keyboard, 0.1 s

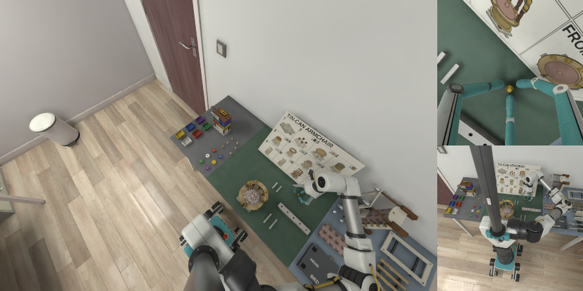R 467 957 158, 0 100 0, 85 0 -53, 26, tips 0 -20 200, 17 10 200, -16 10 200. Base. Camera 1772, -1 89 45, 100 1 0

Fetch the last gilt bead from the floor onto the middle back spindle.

> x1 thumb 0 3 0 index -3 -2 0 middle 3 -2 0
